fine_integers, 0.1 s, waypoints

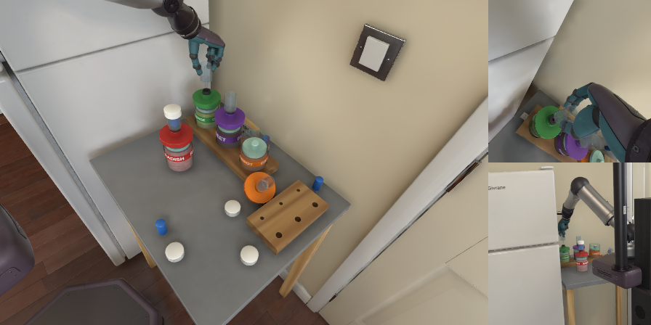R 716 8 227, 1 0 -100, 99 -16 1, 26, tips 15 25 124, 24 66 125, 7 67 125, -10 43 56, -22 42 51. Camera 171 -468 630, 58 34 -74, 57 -82 7
71608,800,22743,23865,20363,56,2644,1524,2492,12428,2360,6573,12499,676,6698,12522,-1000,4330,5590,-2193,4217,5089

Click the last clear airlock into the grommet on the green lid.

71612,880,22557,23869,20363,54,1248,1746,5365,11429,2162,5274,12098,607,5279,11923,-979,4359,5548,-2118,4103,5230
